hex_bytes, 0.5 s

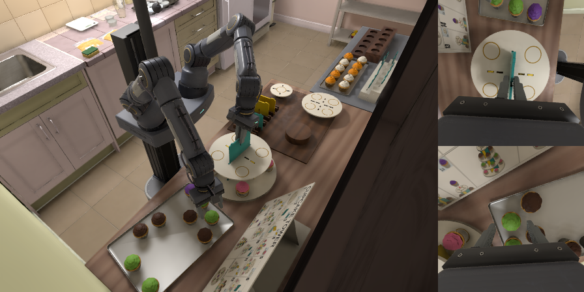R -69 897 520, 9 99 -14, -85 0 -52, 69. L 47 781 760, -12 98 -14, -74 0 67, 10. Base. Camera 988, -3 73 68, 100 4 0

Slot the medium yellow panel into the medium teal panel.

8008008008008008006075B49305C88947F4514E84800800800
